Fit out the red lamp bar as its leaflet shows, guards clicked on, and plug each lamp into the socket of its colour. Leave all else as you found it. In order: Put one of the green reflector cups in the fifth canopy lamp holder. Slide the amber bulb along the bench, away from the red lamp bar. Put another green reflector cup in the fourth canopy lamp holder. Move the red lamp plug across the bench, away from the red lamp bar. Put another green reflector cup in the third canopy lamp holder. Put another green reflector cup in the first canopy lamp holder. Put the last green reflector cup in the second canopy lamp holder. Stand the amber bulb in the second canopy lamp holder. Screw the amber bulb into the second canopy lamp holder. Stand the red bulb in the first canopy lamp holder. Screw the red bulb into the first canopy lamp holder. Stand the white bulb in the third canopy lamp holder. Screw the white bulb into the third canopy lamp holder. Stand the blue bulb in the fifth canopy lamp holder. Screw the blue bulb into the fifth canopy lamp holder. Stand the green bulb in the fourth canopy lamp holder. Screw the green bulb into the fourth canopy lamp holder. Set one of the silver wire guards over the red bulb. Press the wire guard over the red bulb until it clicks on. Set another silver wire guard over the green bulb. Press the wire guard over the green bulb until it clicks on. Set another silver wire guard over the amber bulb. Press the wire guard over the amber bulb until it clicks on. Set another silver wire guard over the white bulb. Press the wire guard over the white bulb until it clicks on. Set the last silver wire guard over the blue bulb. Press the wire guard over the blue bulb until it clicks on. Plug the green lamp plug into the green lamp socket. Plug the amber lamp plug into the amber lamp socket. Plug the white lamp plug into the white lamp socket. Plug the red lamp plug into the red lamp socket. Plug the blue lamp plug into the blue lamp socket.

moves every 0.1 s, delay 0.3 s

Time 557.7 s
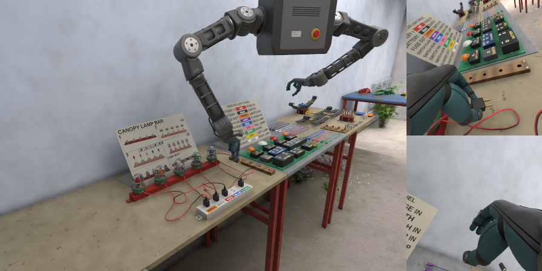C519 R649565663473582551462442572042t515518624i524575626m506575625r490540566e742482616 L535623524503600498461500408009t515469624i515436625m506455563r490457556e483495516

L480498472502473525500e527514481
L482499472499473525500e529517483
L489500469497473524500e533519483
L494501468495473524500e537520484
L500502467494474523500
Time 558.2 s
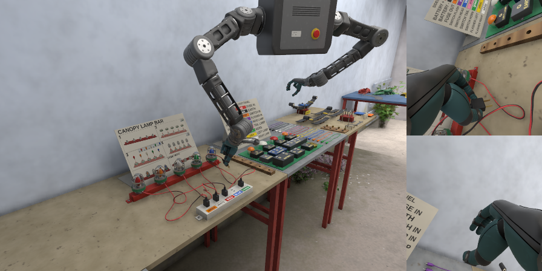C519 R649565663473582551462442572042t515518624i524575626m506575625r490540566e742482616 L522621510462593497507499400009t515469624i515436625m506455563r490457556e495498504

L506503466493475521500
L510504468494478519500
L513506471495481516500
L515509475496485513500
L516511478498489510500
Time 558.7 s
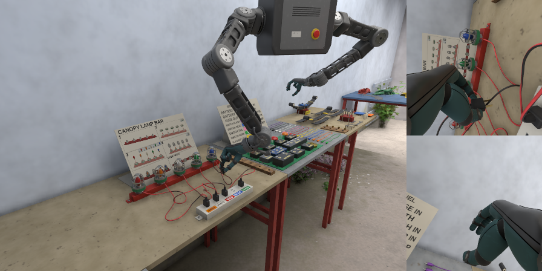C519 R649565663473582551462442572042t515518624i524575626m506575625r490540566e742482616 L519621491439571465550500413009t515469624i515436625m506455563r490457556e514507496

L515512484499493507500
L512512488499496504500
L508510492499498502500
L504508495
L502505498
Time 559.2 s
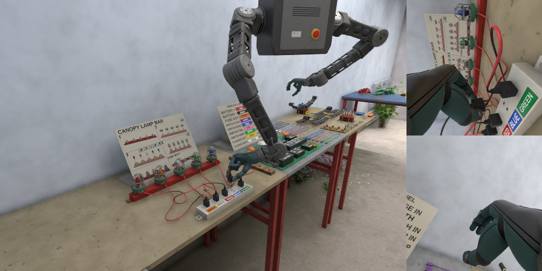C519 R649565663473582551462442572042t515518624i524575626m506575625r490540566e742482616 L527625479436557448566507425009t515469624i515436625m506455563r490457556e534516496

hold
hold
hold
hold
L500497500
L500494500
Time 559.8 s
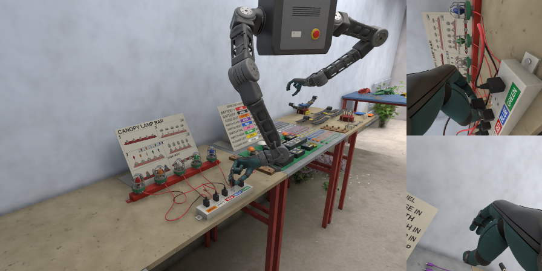C519 R649565663473582551462442572042t515518624i524575626m506575625r490540566e742482616 L528628477436556447567507426009t515469624i515436625m506455563r490457556e540520498

L499488501500501500500
L499484501500503499500
L498477502500504499500e480484491
L497473503500505499500t503481494
L493471505500508499500
L490470506500511498500
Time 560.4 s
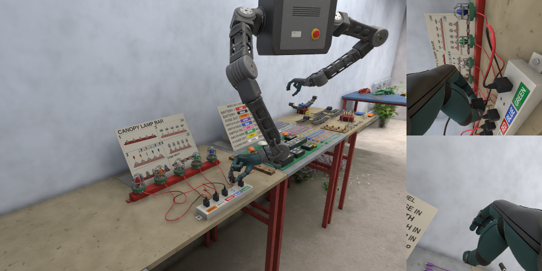C519 R649565663473582551462442572042t515518624i524575626m506575625r490540566e742482616 L528624477436556448566507425009t515469624i515436625m506455563r490457556e536517496

L485470509500515498500
L481470512500518498500
L478471513500521498500
L477473513500522497500
L479477512500520498500
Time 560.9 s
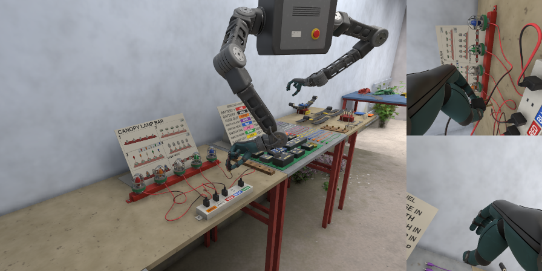C519 R649565663473582551462442572042t515518624i524575626m506575625r490540566e742482616 L524609481430558459554505416009t516470624i515436625m506455563r490457556e523506492

L483481510500516498500e472487511
L489487508500511499500e479493511
L492492505500507499500e485497509
L496496502
L499498500500501500500
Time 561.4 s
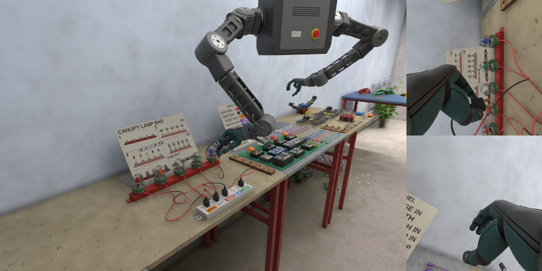C519 R649565663473582551462442572042t515518624i524575626m506575625r490540566e742482616 L514597487423561484523503403009t516470624i515436625m506455563r490457556e506496495

hold
hold
hold
hold
Lt500480493
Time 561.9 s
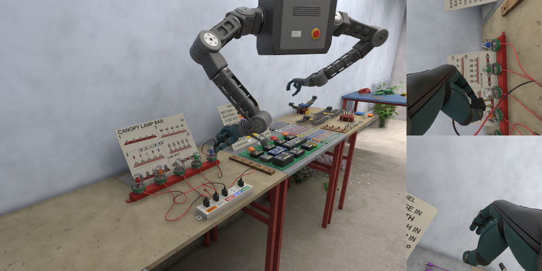C519 R649565663473582551462442572042t515518624i524575626m506575625r490540566e742482616 L512595489422562489517503401009t516470624i515436625m506455563r490457556e502495497

L500502500
L500506499
L501512498
L502520497
L504527496
L504533494
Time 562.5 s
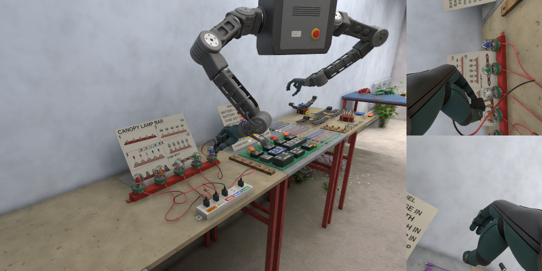C519 R649565663473582551462442572042t515518624i524575626m506575625r490540566e742482616 L512596489422562489517503401009t515469624i515436625m506455563r490457556e502495497

L505536493
L507537493500498500500
L510533493500495501500
L512529493500491502500t502481494
L514523492499486502500
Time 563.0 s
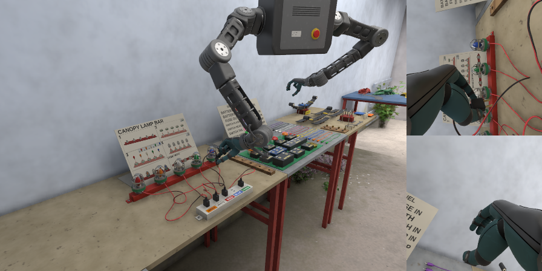C519 R649565663473582551462442572042t515518624i524575626m506575625r490540566e742482616 L513609486422562489516503401009t515469624i515436625m506455563r490457556e512504496

L517518492498481503500
L519513492497478503500e523512503
L520510492497476503500e520510503
L517508493498479502500
L514508494498483502500
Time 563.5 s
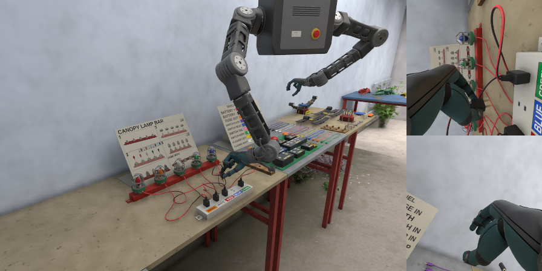C519 R649565663473582551462442572042t515518624i524575626m506575625r490540566e742482616 L519623482424559474534503406009t515469624i515436625m506455563r490457556e529515496

L509507495499488501500
L505506497499493500500
L502504498
hold
hold
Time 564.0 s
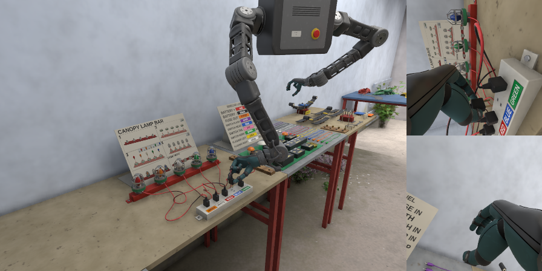C519 R649565663473582551462442572042t515518624i524575626m506575625r490540566e742482616 L528627478434555449563502422009t515469624i515436625m506455563r490457556e537519498

hold
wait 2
L500502500501499500500
L500505500503498501500
L501508500503497501500
L501509500502498501500
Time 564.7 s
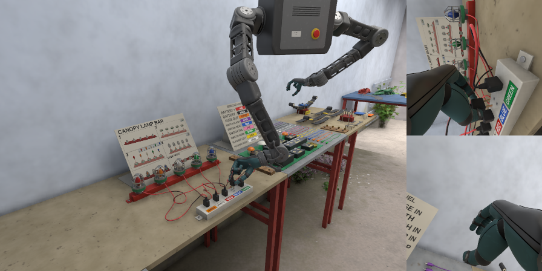C519 R649565663473582551462442572042t515518624i524575626m506575625r490540566e742482616 L528628477436555447564501423009t515469624i515436625m506455563r490457556e538520498

L500508500501499500500
L500506500
L500503500
hold
hold
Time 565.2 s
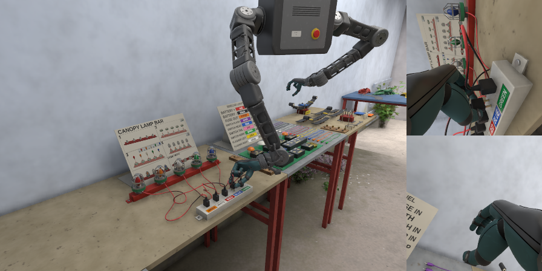C519 R649565663473582551462442572042t515518624i524575626m506575625r490540566e742482616 L529632477436556447566505425009t514469624i515436625m506455563r490457556e542523501

Lt504481494
hold
L500501500501500498500t505472489i505528488
L500500500504500496500t506468487i506531486
L499499499508500491500t506468486i506532485
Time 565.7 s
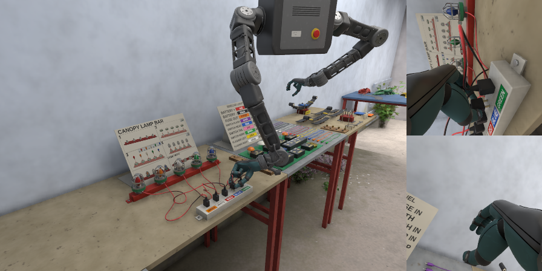C519 R649565663473582551462442572042t515518624i524575626m506575625r490540566e742482616 L529632477437556447567505426009t514469624i515436625m506455563r490457556e542523501

L499499498513500486500
L498498497516500481500t506468486
L498497497519500478500
L498497497521500476500e465481495
L498498497521500476500
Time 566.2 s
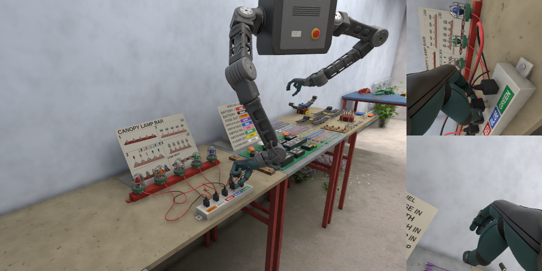C519 R649565663473582551462442572042t515518624i524575626m506575625r490540566e742482616 L528632477445571455567506426008t514468624i516436625m506455563r490457556e537519498

L498498498520500477500
L498499498519500478500
L499499498516500482500t504468486i506533485
L499500498511500487500
L501500499507500492500
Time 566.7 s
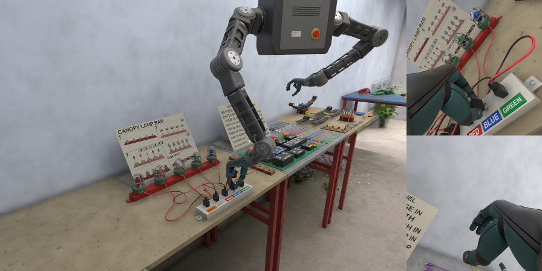C519 R649565663473582551462442572042t515518624i524575626m506575625r490540566e742482616 L528632476478596485569505428008t515469624i515436625m506455563r490457556e522510495

L501500500t505470487i506532486
hold
Lt505471489i506530487
Lt505472489
Lt505473489i506529488
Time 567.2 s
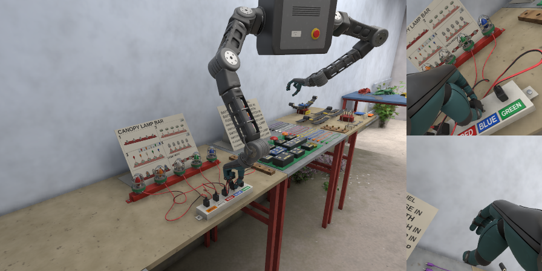C519 R649565663473582551462442572042t515518624i524575626m506575625r490540566e742482616 L528632476494600499569504428008t513468624i515436626m506455563r490457556e520511496

Lt504474490i505528489
Li505527489
Lt504475491
Li504527490
hold
L503500502498500502500
L504501503496500504500t502476492i497525490
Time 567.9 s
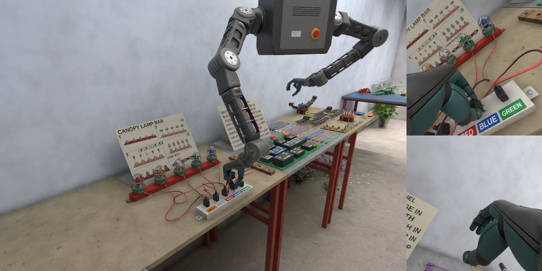C519 R649565663473582551462442572042t515518624i524575626m506575625r490540566e742482616 L528632476494600499569504428008t514468624i516436626m506455563r490457556e519511496

L505501504495501505500t501478492i495522491
L504502504495501504500t501480494i496520493
L502504502497501503500t502482495i499518494
L501506501t503484495i501517494
L501509500t503486496i501515495
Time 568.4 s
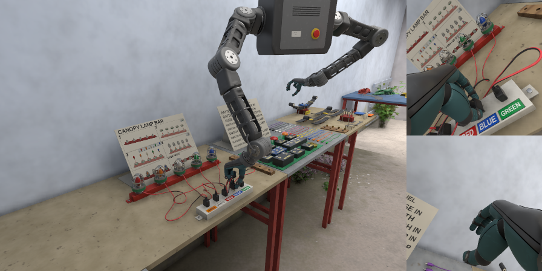C519 R649565663473582551462442572042t515518624i524575626m506575625r490540566e742482616 L528632477488599494569504428009t513469624i518437626m506455563r490457556e519510496

L500510500t503488497i502513497
L500511500t503487497i502514496
L500511501t504481494i503520493
L500509501t504480494i503522493
L500506501t504481494
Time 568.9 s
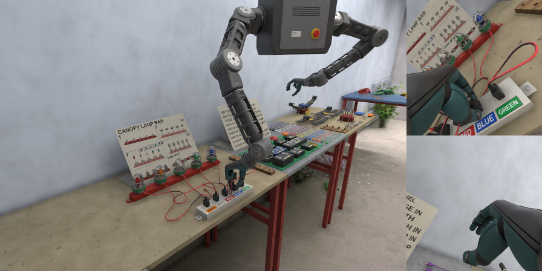C519 R648565663473582551462442572042t515518624i524575626m506575625r490540566e742482616 L528634477486599493569504428009t513469624i515436626m506455563r490457556e521511496

Lt504479493i504523492
Lt504480493
Lt504481494i504522493
Lt504484495i503519494m500500501r500500501
Lt503496498i501507497m500500502r500502504
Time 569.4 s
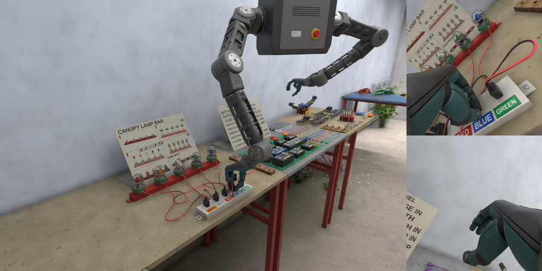C519 R648565663473582551462442572042t515518624i524575626m506575625r490540566e742482616 L529635477486599493569504428008t512468624i515436626m506455562r490457556e523513497

Lt503509500i500493499m500501506r500503507
Lt502514500i500488499m500501511r500501506
Lt502515501i500487500m500501511r500501507
Lt501512501i500492500m499500511r500500507
Lt501508500i500498500m499499510r500501506
Li500501500m499499508r500500504
L498503503t500499500m500498507
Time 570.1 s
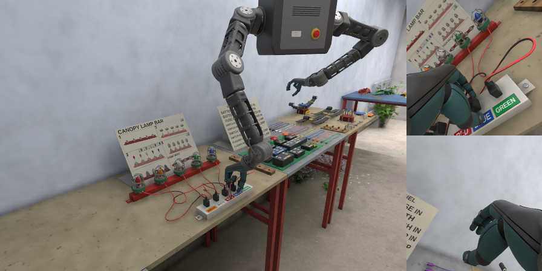C519 R649565663473582551462442572042t515518624i524575626m506575625r490540566e742482616 L529636476487599492569504428023t515479624i515425625m507457569r490459563e523513497

L498501503t500497500m500497507
L497497503r500500499
L497492504m500497506r500500498
L496487504r500500497e485490499
L496481502m500497503e482487498
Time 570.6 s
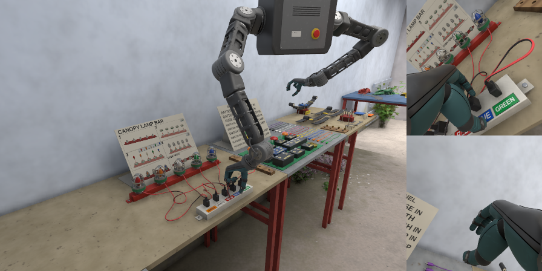C519 R649565663473582551462442572042t515518624i524575626m506575625r490540566e742482616 L529635476487599492569504428029t516485624i515424625m506458574r490460569e523513496

L497477499t499499500
L500475499m500500498
L498474500m500502495e478486503
L496471500e473489509
L491468499e469489513
